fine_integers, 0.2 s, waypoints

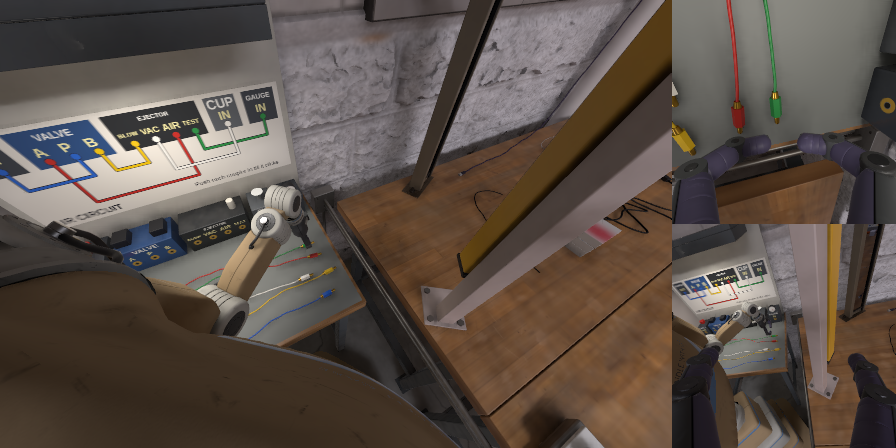R 241 -256 544, 45 78 -44, 76 -59 -27, 126, tips 0 -74 146, 0 74 147. L 426 325 72, 29 5 -96, 60 76 22, 23, tips 0 20 130, 0 -19 131. Base. Head 27 51. Camera 81 33 671, 56 29 -78, 45 -89 0
24138,-25579,54371,-20661,-8031,-10867,12610,0,-7443,14610,0,7368,14672,42613,32483,7173,9735,27028,2125,2276,0,2012,12982,0,-1925,13062,0,0,0,4717,8884

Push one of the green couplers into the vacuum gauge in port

24137,-25572,54376,-20655,-8029,-10869,12610,0,-7436,14613,0,7361,14675,42518,33084,6149,9350,27622,1489,2291,0,2021,12991,0,-1944,13073,14,12,-1,4717,8884
